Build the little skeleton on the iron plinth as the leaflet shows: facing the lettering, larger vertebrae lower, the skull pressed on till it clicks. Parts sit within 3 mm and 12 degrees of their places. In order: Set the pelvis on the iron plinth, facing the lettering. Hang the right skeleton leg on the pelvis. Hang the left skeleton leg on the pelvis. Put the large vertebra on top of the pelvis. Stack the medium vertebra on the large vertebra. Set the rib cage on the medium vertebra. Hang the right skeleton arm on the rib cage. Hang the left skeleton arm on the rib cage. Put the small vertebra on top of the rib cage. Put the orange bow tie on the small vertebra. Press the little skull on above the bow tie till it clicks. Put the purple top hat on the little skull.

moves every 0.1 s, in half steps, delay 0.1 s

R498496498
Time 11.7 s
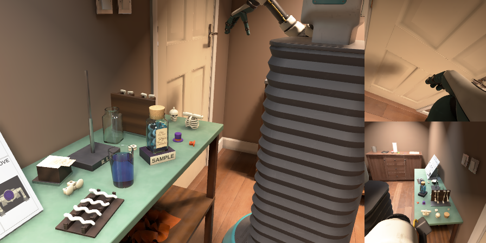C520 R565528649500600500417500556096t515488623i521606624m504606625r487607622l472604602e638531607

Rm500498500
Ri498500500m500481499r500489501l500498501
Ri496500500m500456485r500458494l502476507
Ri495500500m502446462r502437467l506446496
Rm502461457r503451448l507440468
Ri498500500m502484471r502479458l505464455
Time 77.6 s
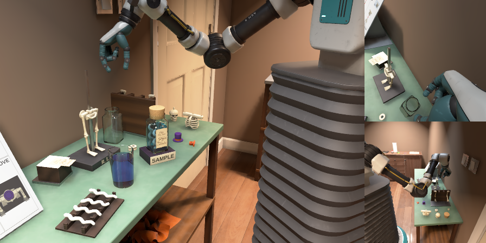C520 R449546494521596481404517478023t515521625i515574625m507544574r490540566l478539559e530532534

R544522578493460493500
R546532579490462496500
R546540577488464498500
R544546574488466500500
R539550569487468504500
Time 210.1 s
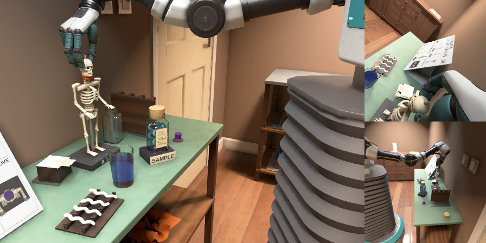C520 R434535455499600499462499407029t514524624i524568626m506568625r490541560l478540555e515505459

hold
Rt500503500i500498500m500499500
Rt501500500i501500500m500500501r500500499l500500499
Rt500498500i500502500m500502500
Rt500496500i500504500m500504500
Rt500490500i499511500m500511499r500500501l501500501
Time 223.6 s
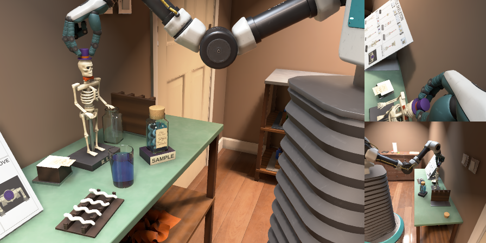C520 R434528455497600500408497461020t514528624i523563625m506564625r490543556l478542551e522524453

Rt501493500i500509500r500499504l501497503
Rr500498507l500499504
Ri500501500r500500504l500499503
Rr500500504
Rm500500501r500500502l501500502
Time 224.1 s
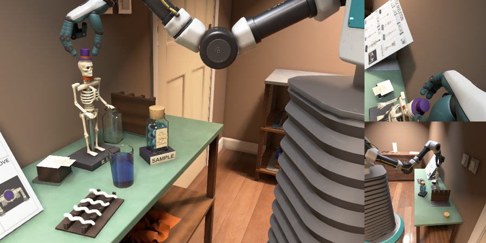C520 R434528455497600500408497461038t515520624i523573625m506573625r490541563l478539556e522524453

R502488500r500500502l501500502
R502476502t500501500r500500502
R499462504l500500502
R499452504r500499501
R499440508
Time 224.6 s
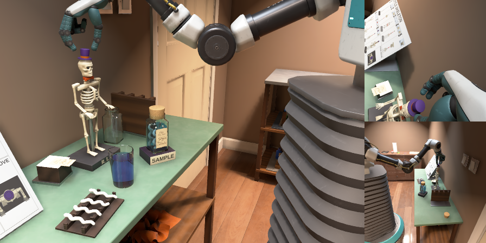C520 R434523456497600500408497461037t515521624i523573625m506573626r490541566l478539559e521520453

R500430510
R500430510
R499436506
R499448504
R502462502
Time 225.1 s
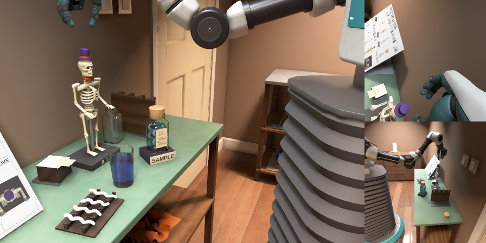C520 R433508458496600500408497461037t515521624i523573625m506573626r490540566l478539559e516510455

R502478500
hold
hold
R502498498
hold
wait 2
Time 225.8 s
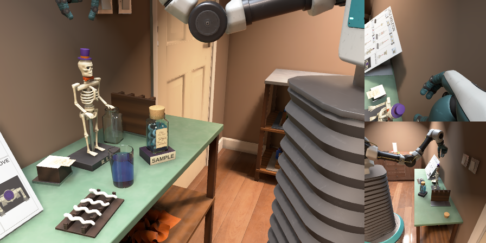C520 R433506459497600500408497461037t515521624i523573625m506573626r490540566l478539559e516508455

R504496499
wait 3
R509490483t500488500i500512500m500512500
R516480468t500476500i500523500m500524500
R523470449t500469498i500527499m500530499
R524464443i500518499
R524462439i500510499
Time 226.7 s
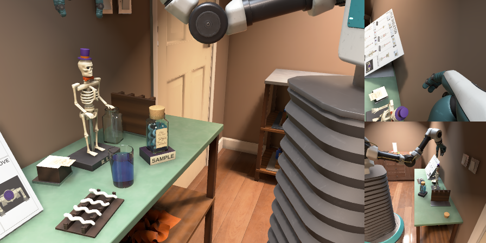C520 R436503453496600500408497461091t515494624i523599625m506601626r490540566l478539559e515508449

R521466445
R520472455
R514478464
R510484479
hold
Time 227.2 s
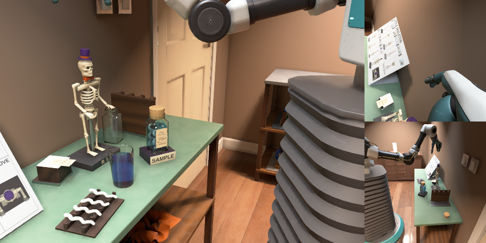C520 R440497442496600500408497461096t515488623i524605624m506606625r490540566l478539559e515507443

hold
hold
hold
hold
hold
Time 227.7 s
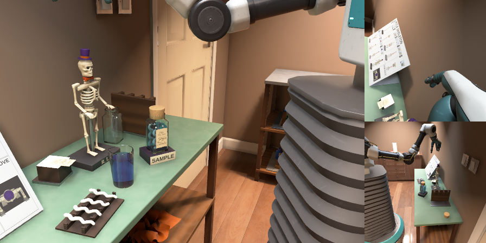C520 R440496441497600500408497461096t515488623i524605624m506606625r490540566l478539559e515506442

hold
hold
hold
hold
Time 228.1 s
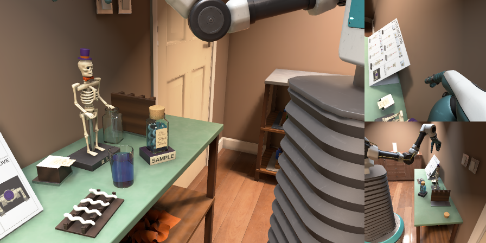C520 R440496441497600500408497461096t515488623i524605624m506606625r490540566l478539559e515506442

hold
hold
hold
hold
hold
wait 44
done
